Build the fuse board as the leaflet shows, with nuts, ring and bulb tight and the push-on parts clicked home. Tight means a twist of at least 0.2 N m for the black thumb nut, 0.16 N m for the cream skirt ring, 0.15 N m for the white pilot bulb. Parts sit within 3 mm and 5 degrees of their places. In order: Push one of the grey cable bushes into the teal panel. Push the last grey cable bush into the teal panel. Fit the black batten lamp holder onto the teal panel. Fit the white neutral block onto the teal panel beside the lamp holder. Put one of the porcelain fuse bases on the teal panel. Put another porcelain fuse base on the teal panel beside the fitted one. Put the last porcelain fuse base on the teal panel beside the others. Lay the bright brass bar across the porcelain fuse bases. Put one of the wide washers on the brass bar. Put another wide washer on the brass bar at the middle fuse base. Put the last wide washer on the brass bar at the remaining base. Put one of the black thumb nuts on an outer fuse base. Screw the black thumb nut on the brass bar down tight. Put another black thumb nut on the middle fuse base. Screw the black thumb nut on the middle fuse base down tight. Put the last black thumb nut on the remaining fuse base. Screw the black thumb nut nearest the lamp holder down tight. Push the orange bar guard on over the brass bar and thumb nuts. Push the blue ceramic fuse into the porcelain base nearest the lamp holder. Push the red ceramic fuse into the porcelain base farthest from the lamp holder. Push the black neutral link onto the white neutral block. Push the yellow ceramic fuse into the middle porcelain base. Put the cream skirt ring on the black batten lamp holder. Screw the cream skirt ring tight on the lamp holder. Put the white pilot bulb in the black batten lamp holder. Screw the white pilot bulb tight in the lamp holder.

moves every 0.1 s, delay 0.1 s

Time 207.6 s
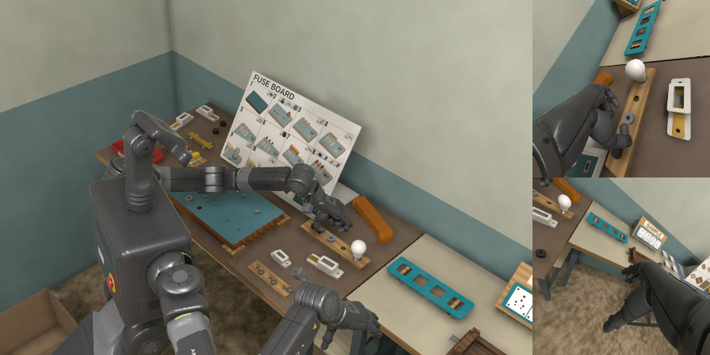C538 R549777457500600500589500546096t515488623i521606624m504606625r487607622l472604602e482743383 L555808575500600500400500504022t517479606i517427607m506456574r490460566l478461559e461782608

hold
L499501501
L499509501500501499500
L499518501
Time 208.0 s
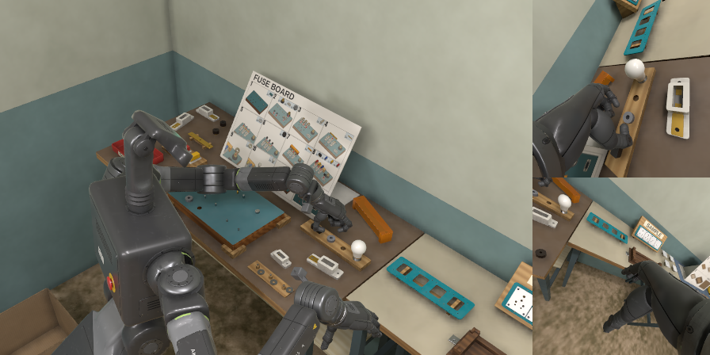C538 R549777457500600500589500546096t515488623i521606624m504606625r487607622l472604602e482743383 L554809575500600500400500504022t517479606i517427607m506456574r490460566l478461559e461782608

L499521501
L499518501t500497500i500502500e497505500
L499510501500501500500t500495500i500504501
L499504501i500504501
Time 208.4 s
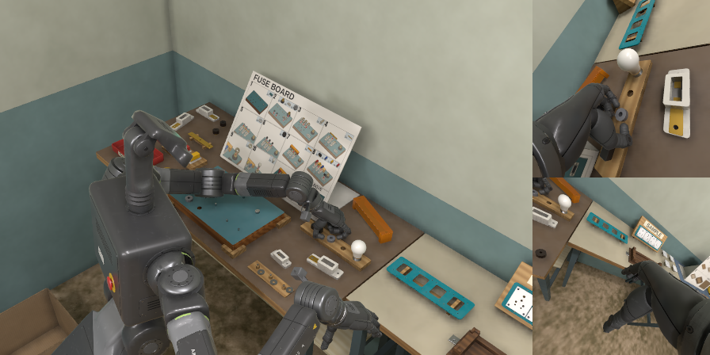C538 R549777457500600500589500546096t515488623i521606624m504606625r487607622l472604602e482743383 L554817575500600500400500505020t517477606i517428607m506456574r490460566l478461559e459785607

Li501505500
L499500500500499500500i501505500
Lt501498500i500501500
Lt501498500i500499500
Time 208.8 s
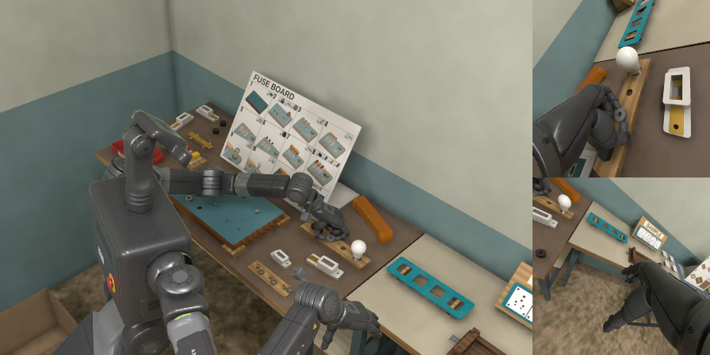C538 R549777457500600500589500546096t515488623i521606624m504606625r487607622l472604602e482743383 L554817575500600500400500505014t517474606i518433608m506456574r490460566l478461559e459785608

Lt501497500
Lt500497500
Lt500501500i500501500
Lt500498499i500504499m500500499r500500499l501500499
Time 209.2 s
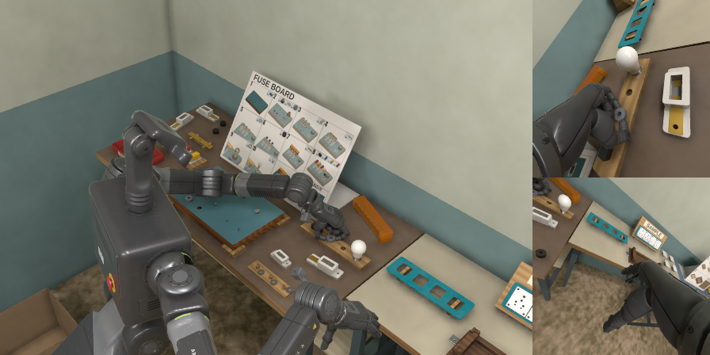C538 R549777457500600500589500546096t515488623i521606624m504606625r487607622l472604602e482743383 L554817575500600500400500505012t518471607i518432607m506456574r490460566l478461559e459785608

Lt500495498i501507498m500500497r500500497l501500497
Lt500493497i501508497
Lm500500497r500500497l501500497
Lt501495499i501505499m500500497r500500497
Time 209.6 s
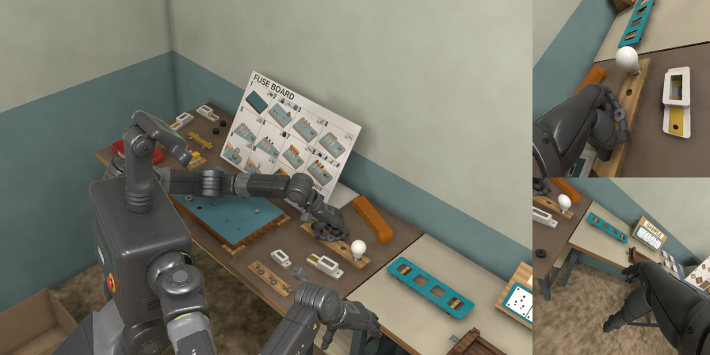C538 R549777457500600500589500546096t515488623i521606624m504606625r487607622l472604602e482743383 L554817575500600500400500505011t517471606i517434607m506456571r490460563l479461557e459785608

Lm500500497l500500498
L499493501t501496498m500500497r500500497l500500498
L498483501t500497499i500504499m500500497l500500498
L495472501500501499500t500498499i500503499m500500497r499499498l500499498
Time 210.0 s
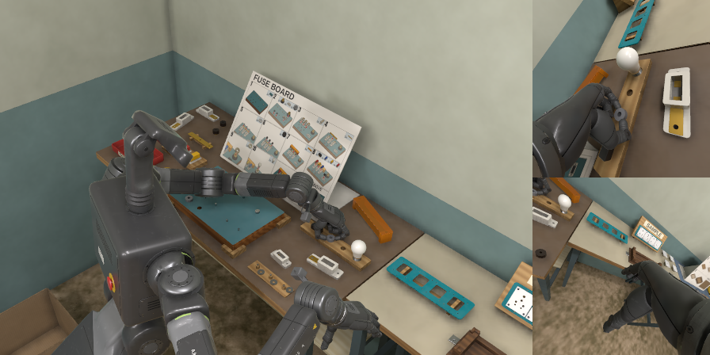C538 R549777457500600500589500546096t515488623i521606624m504606625r487607622l472604602e482743383 L554816575500600500400500505011t518471606i518434608m506456567r491460559l479461554e459785608

L489466503500504499500
L477469507500508500500r499498499
L464475510500512500500l500499500
L454483513500516500500t500497499
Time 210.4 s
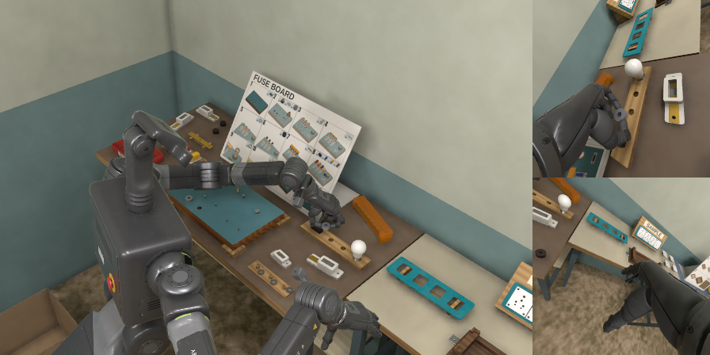C538 R549777457500600500589500546096t515488623i521606624m504606625r487607622l472604602e482743383 L550805577501600500401501510011t518471606i517434608m506456565r490459558l479460552e458781612

L448490515500519501500t500496498i501504498m500499499r500499499
L445495516499520501500t500495498i501505498l500499499
L444496516499520501500t500494498i501506498m500499498
L445497515500520501500i501506497r500499499
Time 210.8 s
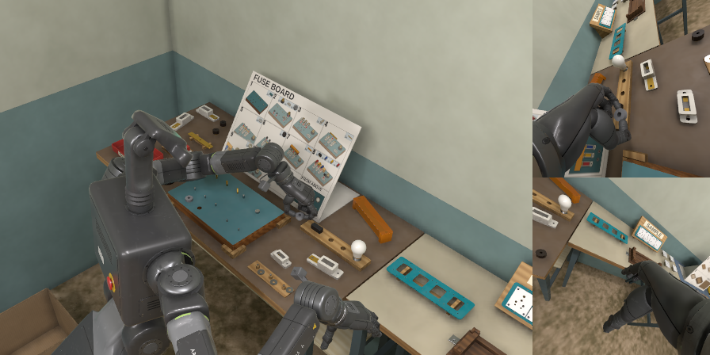C538 R549777457500600500589500546096t515488623i521606624m504606625r487607622l472604602e482743383 L530800582501600500406501534011t517471606i518434607m506455564r490457557l478459552e443781624

L445497515500520500500t501493498i501507497
L445497515499520500500l500500499
L444497516499520501500t501492497r500500499
L445497516500520501500
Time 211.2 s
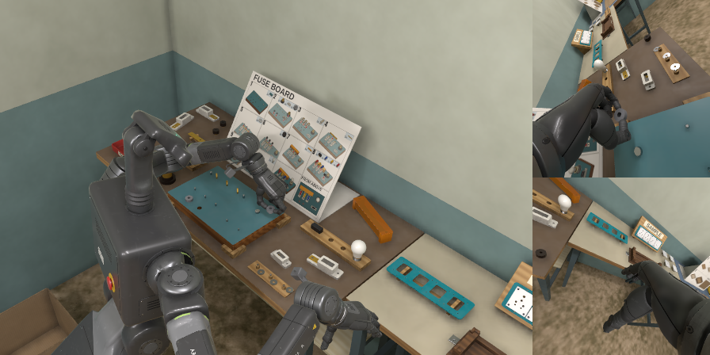C538 R549777457500600500589500546096t515488623i521606624m504606625r487607622l472604602e482743383 L505798590501600500421501562011t517471606i518435607m506455563r490457556l478458551e423780633

L445497516500520501500
L445497516499520501500
L445497516499520501500
L446497516500520501500
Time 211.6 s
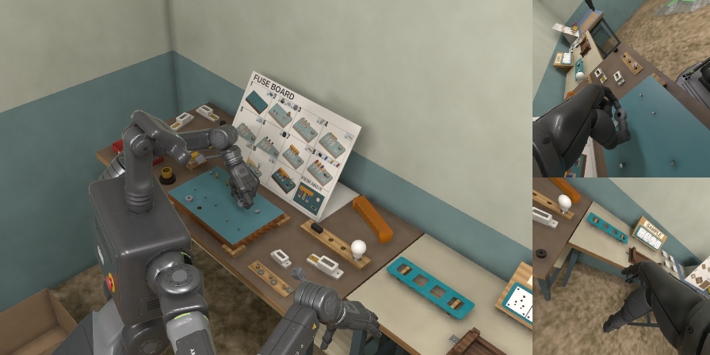C538 R549777457500600500589500546096t515488623i521606624m504606625r487607622l472604602e482743383 L483797596501600500441500581011t517471606i518435607m506455563r490457556l478458551e403773637

L445497516500520501500
L447499515500520501500
L450503515499518501500
L458510512499515501500
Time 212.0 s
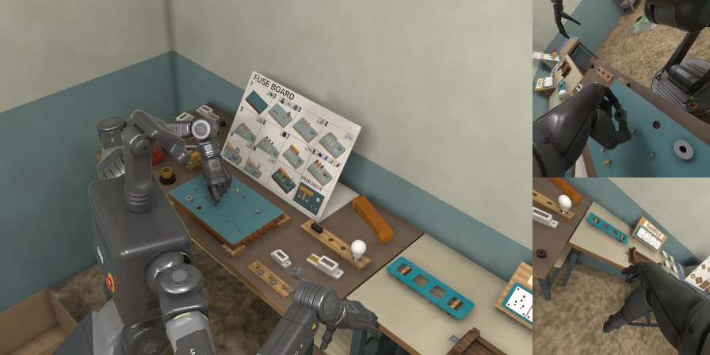C538 R549776457500600500589500546096t515488623i521606624m504606625r487607622l472604602e482743383 L461797602501600501466500594011t517471606i518435607m506455563r490457556l478458551e383760638

L471518509500511501500
L485522505500506500500t501493498
L495521503t501496499i501504499
L499515502m500500501r500500501l501500501
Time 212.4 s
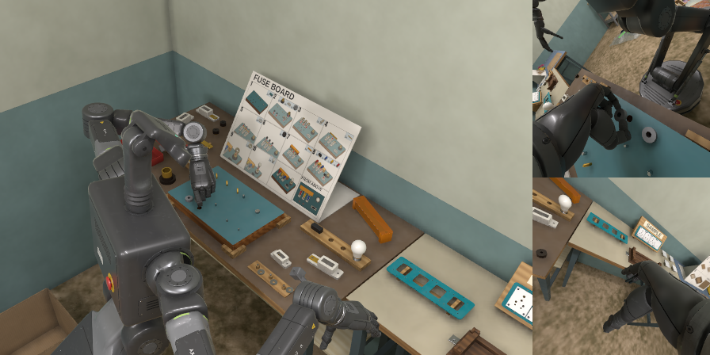C538 R549776457500600500589500546096t515488623i521606624m504606625r487607622l472604602e482743383 L450804606501600500479500598011t518471606i518435607m506455563r490457556l478458551e373746636

L500507501500500501500t500497499i500503499
Lm500501502r500501501l501501501
Lr500501501
hold
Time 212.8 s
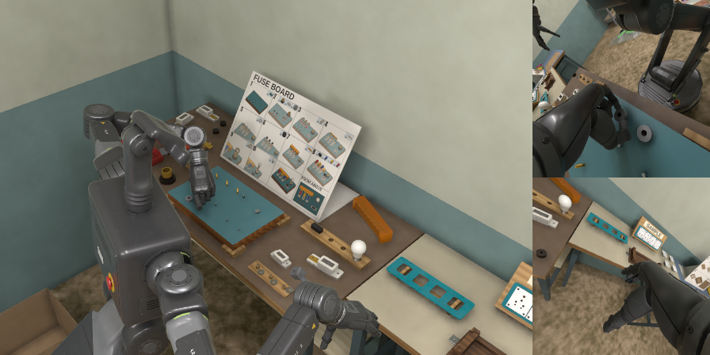C538 R549776457500600500589500546096t515488623i521606624m504606625r487607622l472604602e482743383 L450807606500600500479500598011t518471606i517435608m506455564r490458557l478459552e373747636

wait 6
L501500500
L502500500
L502500500
hold
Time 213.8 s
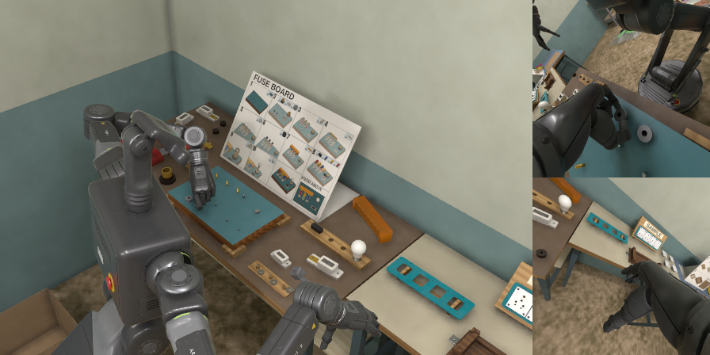C538 R549776457500600500589500546096t515488623i521606624m504606625r487607622l472604602e482743383 L450807606500600500479500598011t518471606i517435608m506456565r490458557l478459552e373748636

hold
hold
L501502500
L502503500
L502504500
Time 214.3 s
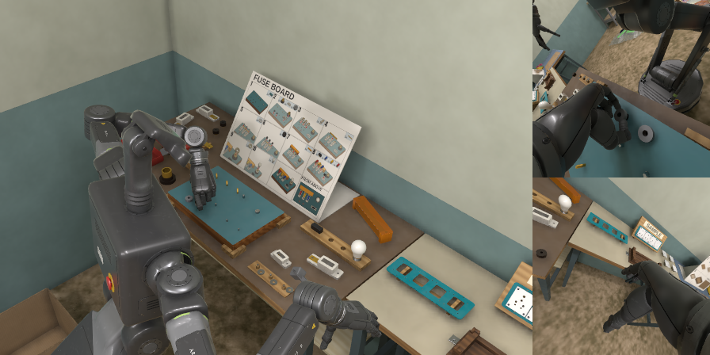C538 R549776457500600500589500546096t515488623i521606624m504606625r487607622l472604602e482743383 L450807606500600500479500598011t518471606i517435608m506456565r490458557l478459552e374748636

L501504500
L501505500
L501505500
L500505500
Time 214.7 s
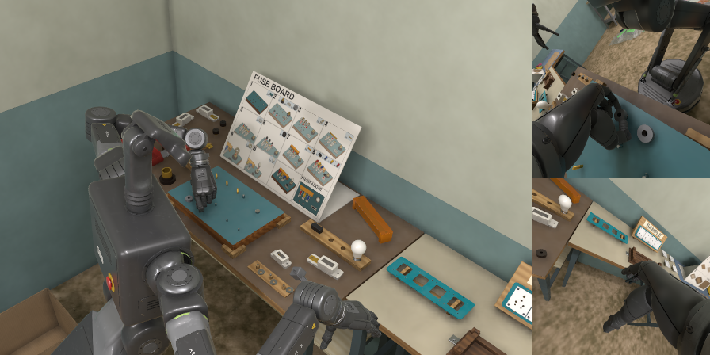C538 R549776457500600500589500546096t515488623i521606624m504606625r487607622l472604602e482743383 L451809605500600500479500598011t518471606i517435608m506456565r490458557l478459552e374750636

L500505500
L501505500
L501504500
Lt500496499i501504499
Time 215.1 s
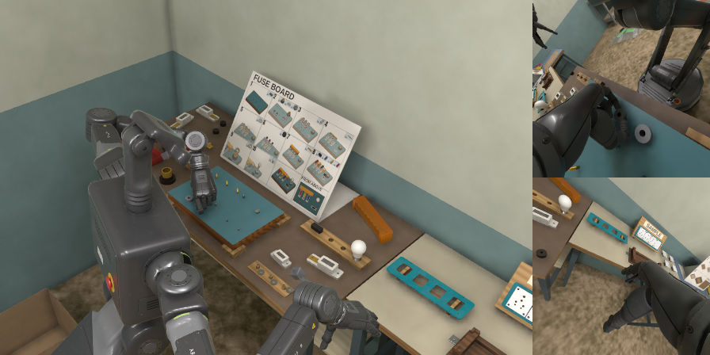C538 R549776457500600500589500546096t515488623i521606624m504606625r487607622l472604602e482743383 L451811605500600500479500598011t518471606i518435607m506456565r490458557l478459552e374751636

Lt500495499i501505499m500499499r500499499
Lt500494498i501506498
Lt500493498m500499498l500499499
Lt500492498i501507498m500500499
Lr500500499
L501499501
L501498501
Li501507497
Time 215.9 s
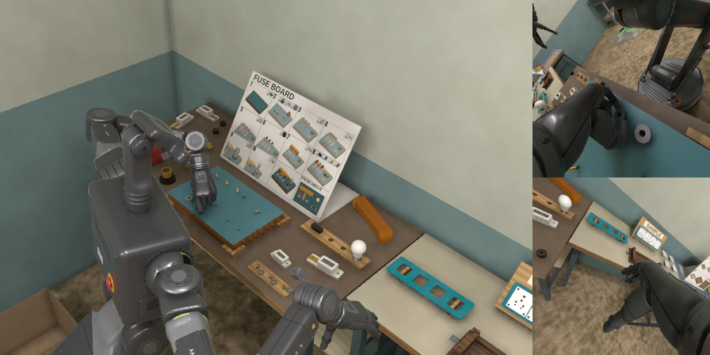C538 R549776457500600500589500546096t515488623i521606624m504606625r487607622l472604602e482743383 L451811605500600500479500598011t518471606i518435607m506455563r490457556l478458551e374751636

hold
L501499500
hold
hold
L501498500
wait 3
L501498500500501500500t500496498i501504498
Lt500500499i500501500
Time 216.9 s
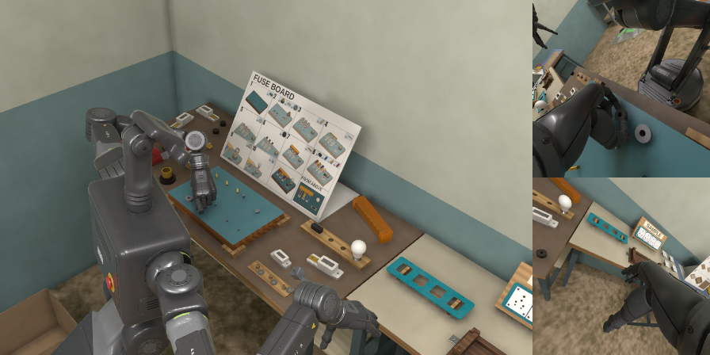C538 R549776457500600500589500546096t515488623i521606624m504606625r487607622l472604602e482743383 L451811605500600500479500598011t518471607i517435608m506455563r490457556l478458551e374750636

Lt500501500i500499500
L501499500500499500500t500502500i500498500
Lt499502500i499498499
Lt499503500i499497499
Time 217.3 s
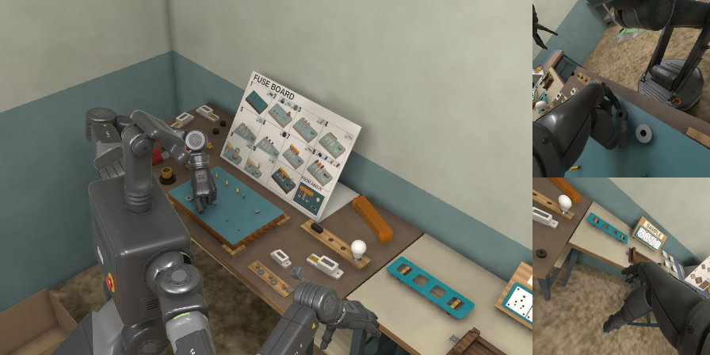C538 R549776457500600500589500546096t515488623i521606624m504606625r487607622l472604602e482743383 L451810605501600500479500598014t518473607i517433608m506455563r490457556l478458551e374750636

Lt499506500i499495500m500501504r500501502l500501503
Lt499504499m500500506r500502506
Lm500500506r500501505l501502506
L500495501i500499500m500500506r500501503l500501503
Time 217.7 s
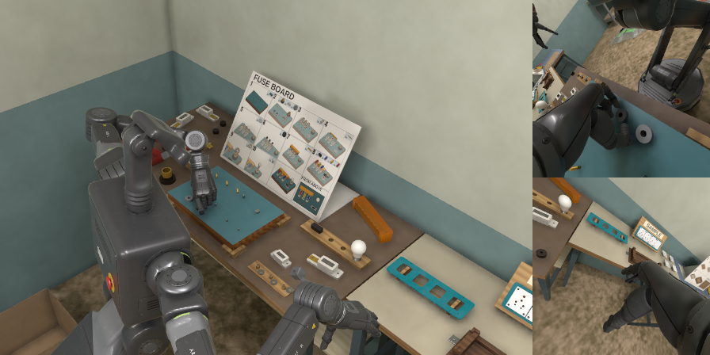C538 R549776457500600500589500546096t515488623i521606624m504606625r487607622l472604602e482743383 L451810605501600500479500598022t517478606i517428608m506455568r490459560l478459554e374750636

L500487501m500501505r500500502l500500503
L500481501r500500502l500500502
L500481500r500500502
L500486500m500500501r500500502
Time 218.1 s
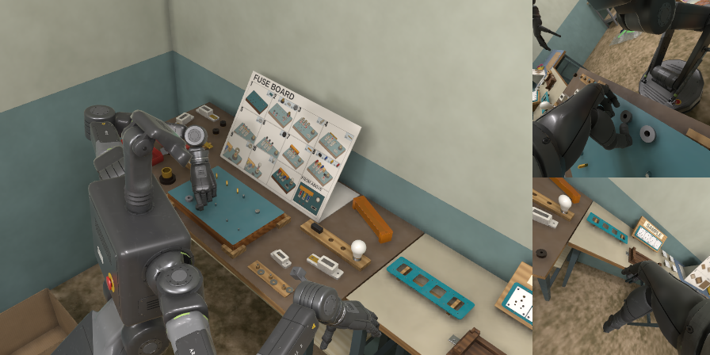C538 R549776457500600500589500546096t515488623i521606624m504606625r487607622l472604602e482743383 L451806605501600500479500598022t517478606i517428608m506456573r490459563l478460557e374748636

L501493500r500500502l501500501
hold
Lr500501501
Lr500501501l500501501
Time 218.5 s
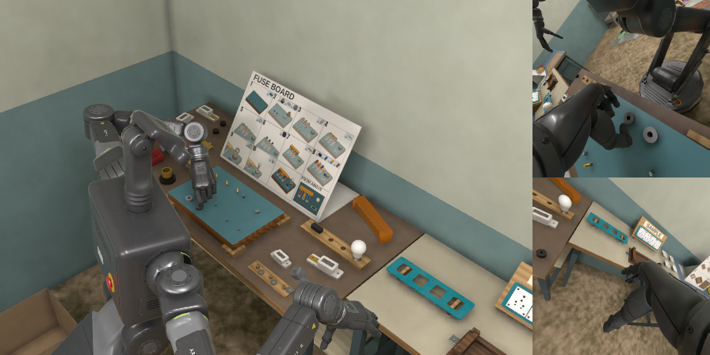C538 R549776457500600500589500546096t515488623i521606624m504606625r487607622l472604602e482743383 L451802605501600500479500598022t517478606i517428608m506456574r490460566l479460559e374747636

hold
Lt501502504i500496506m500500504
Lt501510514i501486515m499497522
Lt501522517i503475516m498475542
Lt500529511i506474508m500451542
Lt499521503i506486502m501444525
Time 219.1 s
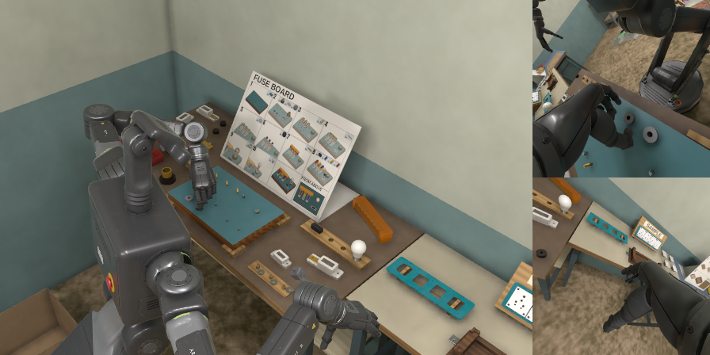C538 R549776457500600500589500546096t515488623i521606624m504606625r487607622l472604602e482743383 L451802605501600500479500598044t518490620i517411623m505451600r490460566l479461560e374747636

Lt498510500i504494500m502465507
Lt498505499i502498499m501483500
hold
hold
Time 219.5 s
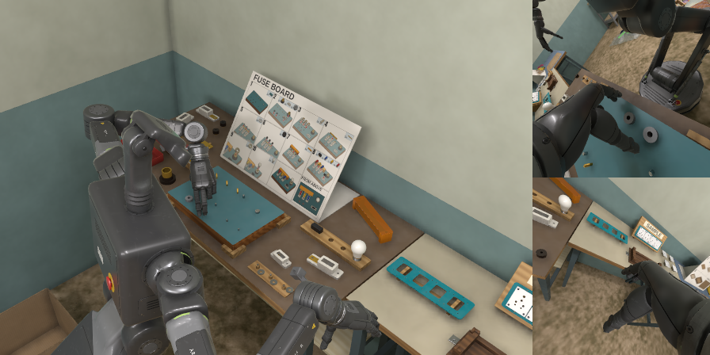C538 R549776457500600500589500546096t515488623i521606624m504606625r487607622l472604602e482743383 L451803605501600500479500598096t516511623i523396625m506397625r490460566l479461560e374747636

L497492505
L493486511500498500500t500493502i500501500m500504501
L485483523500496500500t500487502i500506500m500510501e485462491
L478486533500495500500t500485501i500508499m500512500e481454486
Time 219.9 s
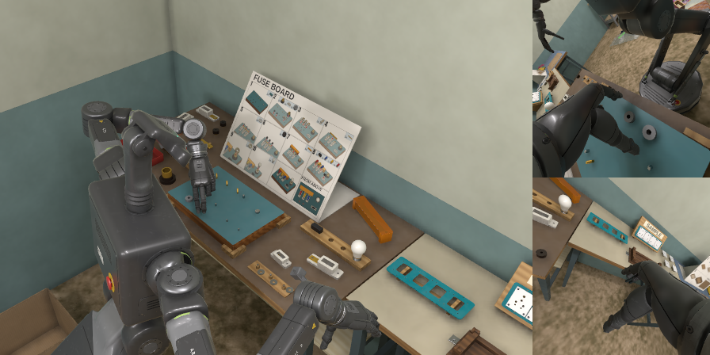C538 R549776457500600500589500546096t515488623i521606624m504606625r487607622l472604602e482743383 L450800607501600500478500598096t515511623i523400626m506395625r490460566l479461560e372743635

L473488541500494500500t500489500i500507499m500511500
L471491543500493501500t500491499i500508499m500511499
L470493545500493500500t500491500i500511500m500512500
L469494546500493500500t500494500i500505500m500505500
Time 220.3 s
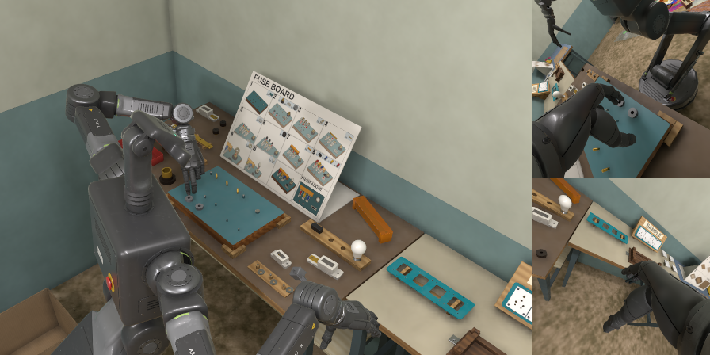C538 R549776457500600500589500546096t515488623i521606624m504606625r487607622l472604602e482743383 L439795623500600500470500595070t515494625i523410625m506410625r490460566l479461560e365726629

L469494546500493501500t500496500i500505500m500505500
L470494545500493501500t500498500i500501500m500501500
L472497543500494501500t500493500i500504500m500504500r500499498l500499498e499496498
L474502540500494501500t500499500i500501500m500501500r499500500l501500500
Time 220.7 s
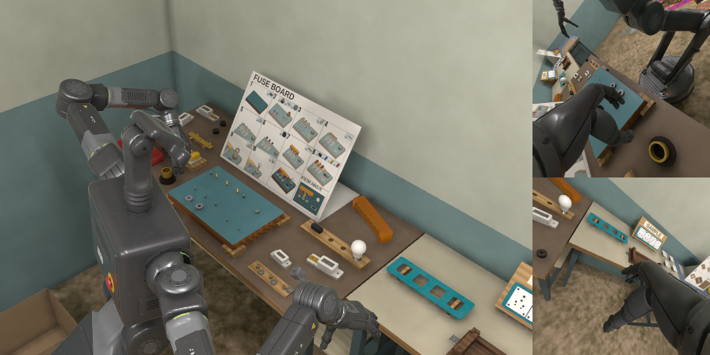C538 R549776457500600500589500546096t515488623i521606624m504606625r487607622l472604602e482743383 L426792642501600499460501592055t515488624i523418625m506418625r490460566l479461560e361720625

L480511530500495501500t500495500i500504500m500504500r500500499l500500499
L488517519t500503500i501500500m500499500r500500501l500500501
L495519509m500499500
L500517503i500499500
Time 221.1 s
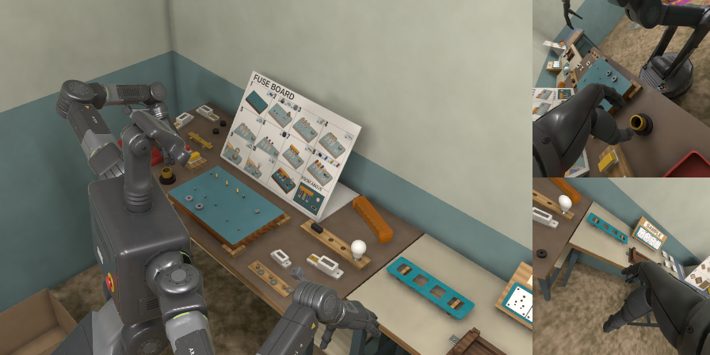C538 R549776457500600500589500546096t515488623i521606624m504606625r487607622l472604602e482743383 L418796654501600499454501589049t515484625i524421625m506421625r490460565l479461559e362722626

L501510500
hold
hold
hold
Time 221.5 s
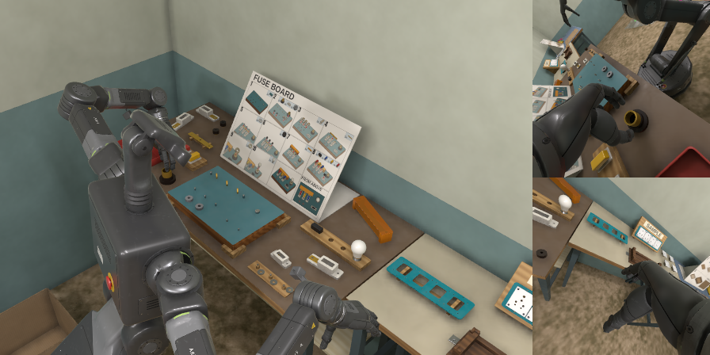C538 R549776457500600500589500546096t515488623i521606624m504606625r487607622l472604602e482743383 L417801655500600499454501589053t515487625i524420625m506419625r490460566l478461560e363724627

hold
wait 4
L501506499501499500500
L500512498
L500516498
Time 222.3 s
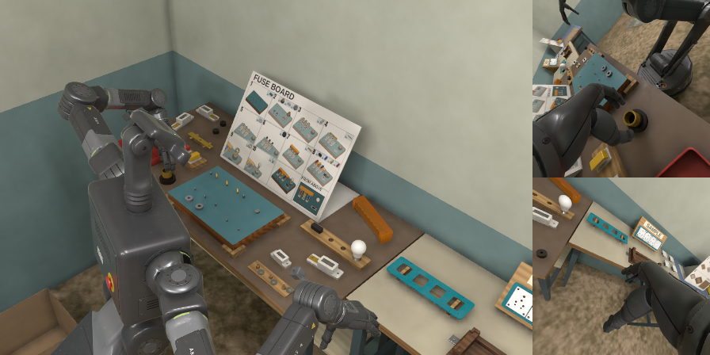C538 R549776457500600500589500546096t515488623i521606624m504606625r487607622l472604602e482743383 L417802655500600500454500589053t515487625i524419625m506419625r490460566l478461560e363724627

L501517499
L501515500
L501511500t500497500i500503500m500503500
L501506500500501500500t500495500i500505500m500505500
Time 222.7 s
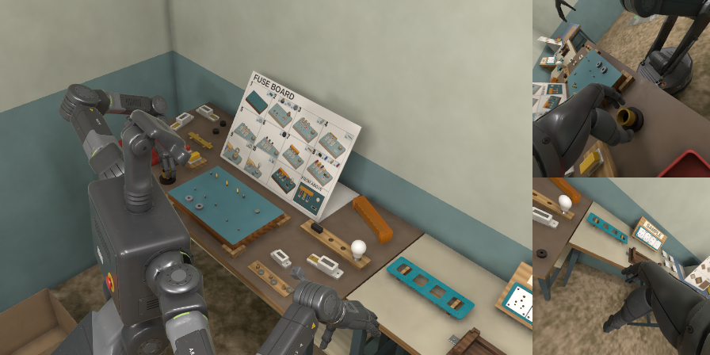C538 R549776457500600500589500546096t515488623i521606624m504606625r487607622l472604602e482743383 L417809655500600500454500589053t515487625i524420625m506419625r490460566l478461560e363726628

Lt500495500i500505500m500505500
Lt500495500i500505500m500505500
L500499500500499500500t500496500i500505500m500505500
Lt500496500i500505500m500505500
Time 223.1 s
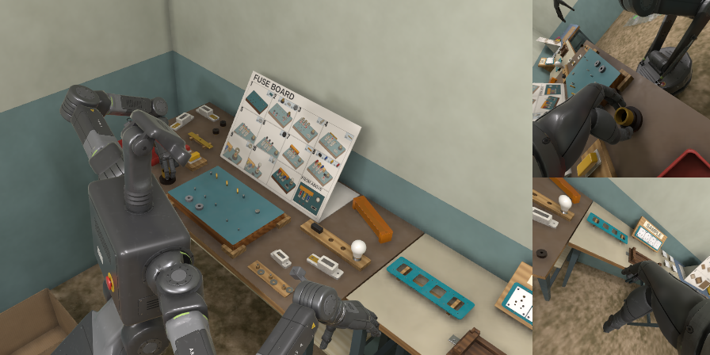C538 R549776457500600500589500546096t515488623i521606624m504606625r487607622l472604602e482743383 L417810655500600500455500589042t515482625i524425625m506425625r490460566l478461560e364727629

L501499500t499496500i500505500m500505500
Lt499495500i500505500m500505500
Lt500495500i500505500m500505500
Lt500498500i500506500m500502500
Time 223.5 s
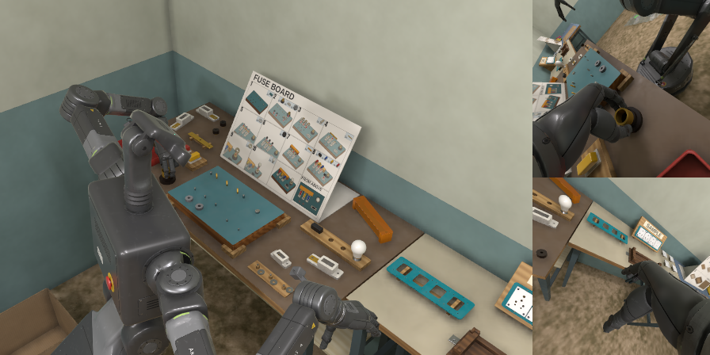C538 R549776457500600500589500546096t515488623i521606624m504606625r487607622l472604602e482743383 L417810655500600500454500589030t515477625i524432626m506432625r490460566l478461560e363727629

Lt501493498i500503499m500503499
Lt502481495i499507497m500508497r500500497l500500498
L501493500t502477493i498509497m500509496l501500497
L502482499r500500497
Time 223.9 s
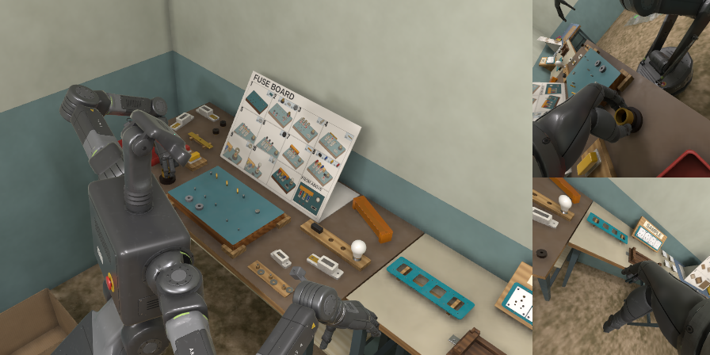C538 R549776457500600500589500546096t515488623i521606624m504606625r487607622l472604602e482743383 L417810655500600500454500589027t515475624i524433625m506433625r490460564l478461558e363727629

L505471497i499511497m500511496r500500497l501499497
L510465493r500500497
L519466488t502477493i498513496m499513495r500500497l500500498
L529471481t502474492i497513496m499514495r500500497l500500498e502493499
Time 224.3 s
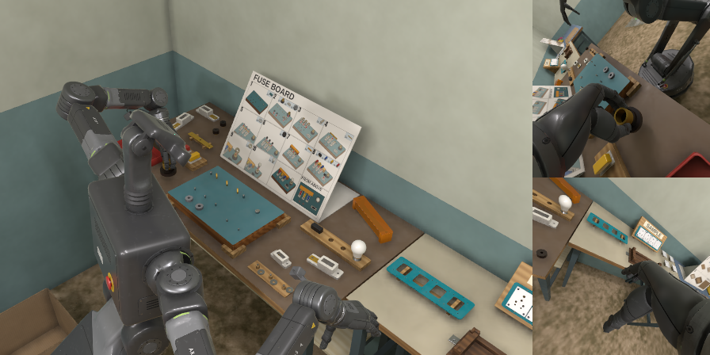C538 R549776457500600500589500546096t515488623i521606624m504606625r487607622l472604602e482743383 L420798653500600500454500589026t515474624i524434625m507433625r490460561l479460555e362723627

L539478476t503471490i497515495m499515494l500500498e505499503
L544486472r500499498l500499498e508508508
L547492469r500499498l500499498e511518512
L548495469e514527515
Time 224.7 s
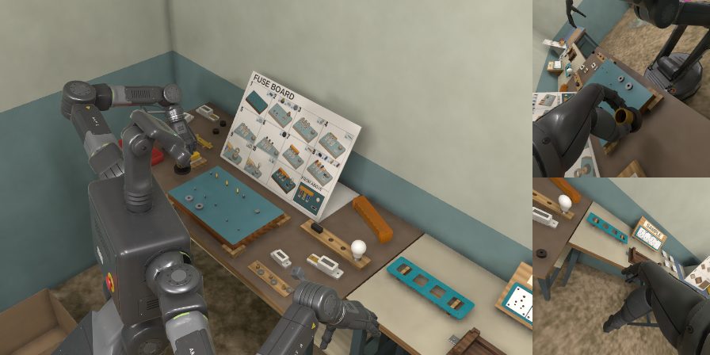C538 R549776457500600500589500546096t515488623i521606624m504606625r487607622l472604602e482743383 L435790642500600500454500589025t515474624i523434625m506433625r490459558l479459552e363723628

L548495469
L548494470500500500500r499499499l500499499
L547495470
L547496471e547576513
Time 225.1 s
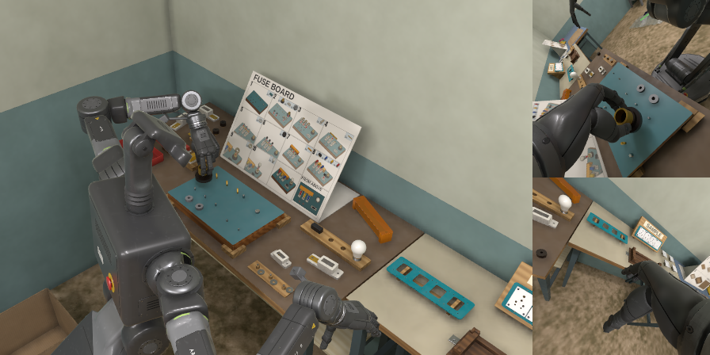C538 R549776457500600500589500546096t515488623i521606624m504606625r487607622l472604602e482743383 L455789629499600501454499589025t515474624i523434625m506433625r490458556l478458551e371740635

L549494470
L549493469
L548494468
L547495469
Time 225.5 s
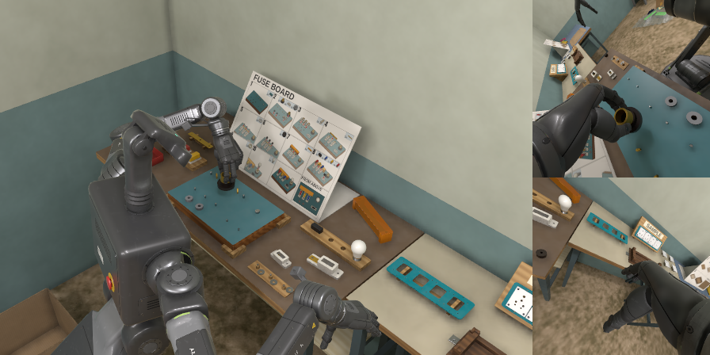C538 R549776457500600500589500546096t515488623i521606624m504606625r487607622l472604602e482743383 L474787617499600501454499589025t515474624i523434625m506433625r490458556l478458551e393766639

L546498470
L544501471
L537508475
L526516483
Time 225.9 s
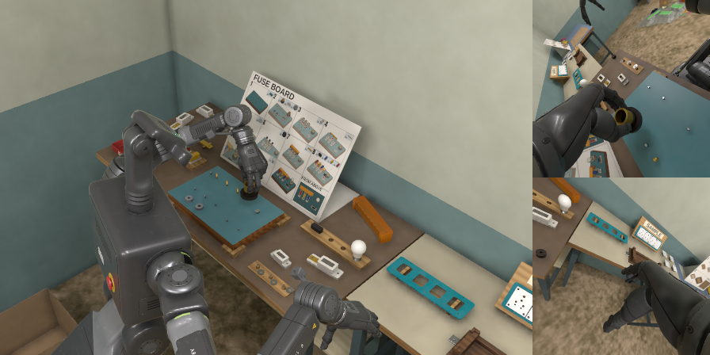C538 R549777457500600500589500546096t515488623i521606624m504606625r487607622l472604602e482743383 L493786604499600501454499589025t515474624i523434625m506433625r490458556l478458551e416773637

L514521491
L505520497
L500514500
hold
